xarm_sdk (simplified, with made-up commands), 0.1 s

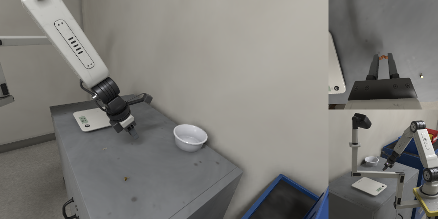R 577 173 60, 33 33 -88, 71 -70 0, 20. Camera 702 -290 389, -6 90 -43, 99 12 11
arm.set_servo_cartesian([576.8, 173.2, 59.6, -179.9, -27.9, 45.2])
arm.set_gripper_position(253)

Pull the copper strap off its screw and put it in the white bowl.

arm.set_servo_cartesian([601.1, 181.3, 66.6, -179.8, -26.2, 45.1])
arm.set_gripper_position(205)
